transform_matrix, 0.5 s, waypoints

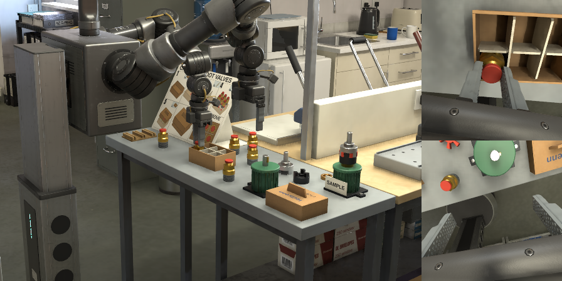R 420 -320 231, 0 0 -100, 0 -100 0, 110. L 459 17 76, 0 0 -100, -6 -100 0, 27. Base. Camera -751 -1868 754, 53 80 -29, 83 -55 1
right matrix: 1.000 -0.001 0.000 0.420 -0.001 -1.000 0.001 -0.320 0.000 -0.001 -1.000 0.231; gripper: 0.110
left matrix: 0.998 -0.062 0.001 0.459 -0.062 -0.998 0.004 0.017 0.001 -0.004 -1.000 0.076; gripper: 0.027
base: 0.000 0.000 0.000

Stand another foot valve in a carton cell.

left matrix: 0.998 -0.062 0.002 0.459 -0.062 -0.998 0.004 0.017 0.001 -0.004 -1.000 0.076; gripper: 0.042
